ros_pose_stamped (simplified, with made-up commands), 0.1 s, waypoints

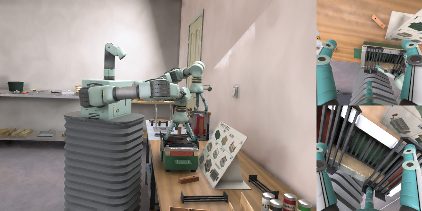R 423 106 160, -6 12 -99, 41 -90 -14, 142, tips 0 -100 135, 80 47 143, -79 46 144. L 465 302 309, 0 0 -100, 88 -48 0, 142, tips 0 87 143, 76 -44 143, -76 -44 144. Base. Camera 829 -1363 517, -34 93 -12, 94 35 4
right_pose: {position: {x: 0.4230, y: 0.1060, z: 0.1596}, orientation: {x: -0.975, y: -0.212, z: 0.019, w: 0.065}}
right_gripper: {position: 0.1421}
right_thumb: {thumb_x: 0.0000, thumb_y: -0.1004, thumb_z: 0.1350}
right_index: {index_x: 0.0802, index_y: 0.0466, index_z: 0.1427}
right_middle: {middle_x: -0.0789, middle_y: 0.0458, middle_z: 0.1437}
left_pose: {position: {x: 0.4651, y: 0.3016, z: 0.3091}, orientation: {x: -0.859, y: -0.511, z: 0.001, w: 0.000}}
left_gripper: {position: 0.1421}
left_thumb: {thumb_x: 0.0000, thumb_y: 0.0872, thumb_z: 0.1431}
left_index: {index_x: 0.0757, index_y: -0.0440, index_z: 0.1433}
left_middle: {middle_x: -0.0757, middle_y: -0.0439, middle_z: 0.1439}
base: {forward: 0.0000, left: 0.0000, turn_left: 0.000}

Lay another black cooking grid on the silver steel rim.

right_pose: {position: {x: 0.4254, y: 0.1032, z: 0.1566}, orientation: {x: -0.976, y: -0.208, z: 0.016, w: 0.068}}
right_thumb: {thumb_x: 0.0000, thumb_y: -0.0996, thumb_z: 0.1356}
right_index: {index_x: 0.1025, index_y: 0.0509, index_z: 0.1171}
right_middle: {middle_x: -0.1000, middle_y: 0.0497, middle_z: 0.1189}
left_pose: {position: {x: 0.4653, y: 0.3017, z: 0.3087}, orientation: {x: -0.860, y: -0.511, z: -0.001, w: -0.003}}
left_thumb: {thumb_x: 0.0000, thumb_y: 0.0871, thumb_z: 0.1432}
left_index: {index_x: 0.0758, index_y: -0.0441, index_z: 0.1439}
left_middle: {middle_x: -0.0760, middle_y: -0.0442, middle_z: 0.1438}
base: {forward: 0.0002, left: 0.0000, turn_left: 0.000}
